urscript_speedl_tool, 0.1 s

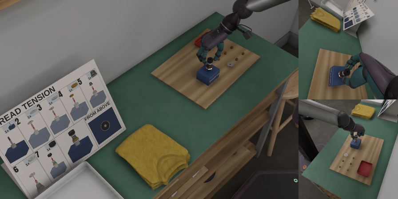R 238 1073 1121, 0 100 0, -94 0 -34, 31, tips 15 24 125, 24 70 125, 6 69 125, -10 40 66, -21 39 60. Base. Camera 1186, 0 76 65, 100 0 0

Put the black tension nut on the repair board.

speedl(in_tool([0.001, -0.003, -0.006, 0.00, 0.00, 0.00]), a=5)
rq_move(199)
set_thumb([-0.001, 0.029, 0.000])
set_index([0.000, -0.025, 0.000])
set_middle([0.005, -0.020, 0.000])
set_ring([0.000, 0.000, 0.000])
set_little([0.000, 0.000, 0.000])
set_base([0.000, 0.000, 0.00])
